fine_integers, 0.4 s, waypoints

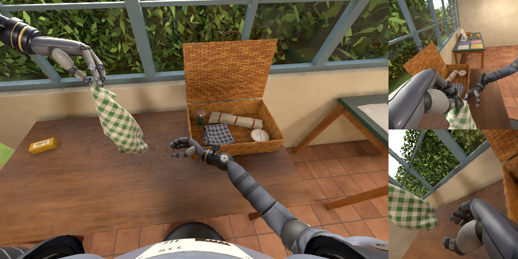R 454 90 200, -20 97 -14, 98 20 0, 36, tips 15 22 124, 21 73 125, 4 72 125, -12 73 121, -28 75 109. L 469 264 529, -32 -40 -86, -55 81 -18, 0, tips 15 -40 126, 22 -53 126, 4 -53 127, -12 -47 122, -28 -49 109. Base. Head 0 52. Camera 124 -2 765, 62 0 -79, 0 -100 0
45377,8951,20047,-11452,-14135,-10012,3591,1496,2163,12444,2121,7270,12497,396,7239,12520,-1227,7303,12142,-2761,7473,10901,46853,26434,52900,7243,-25728,4351,0,1511,-4010,12558,2196,-5289,12639,400,-5302,12683,-1241,-4723,12188,-2757,-4928,10946,0,0,0,13,9069

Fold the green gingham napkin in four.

45438,9077,20038,-11466,-14143,-10003,3573,1515,2213,12443,2118,7276,12495,399,7195,12517,-1224,7308,12139,-2750,7519,10898,46702,26628,55650,7226,-25652,4348,0,1711,-6439,11552,1983,-3816,12038,457,-4512,12298,-1241,-4719,12188,-2755,-4927,10947,-11,1,-3,8,9070
